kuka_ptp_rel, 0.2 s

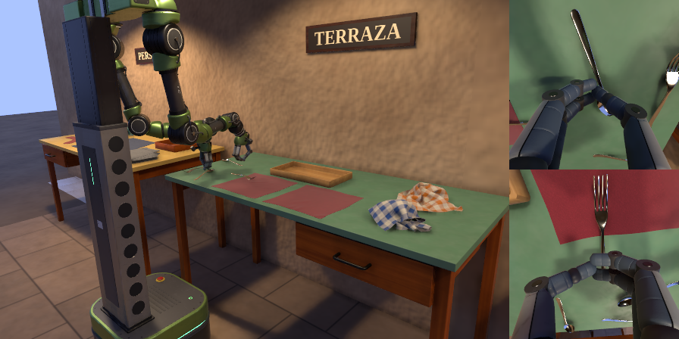R joints -11 4 94 -12 -59 -161, 553 -146 882, 0 0 -100, -100 8 0, 0, tips 0 -6 129, 12 4 130, -12 4 130. L joints -37 8 82 -36 -108 -68, 440 26 848, 0 0 -100, 15 99 0, 0, tips 0 5 145, 12 -5 146, -12 -4 147. Torso joints 728. Base. Camera -795 -1520 1355, 70 67 -26, 68 -73 -4

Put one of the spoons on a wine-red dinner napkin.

L: PTP_REL {A1 0.15, A2 0.14, A3 -0.28, A4 0.25, A5 -0.44, A6 0.77}
L: SET_thumb({thumb_x 0.0, thumb_y -0.9, thumb_z -0.6})
L: SET_middle({middle_x 0.0, middle_y 0.9, middle_z -0.4})
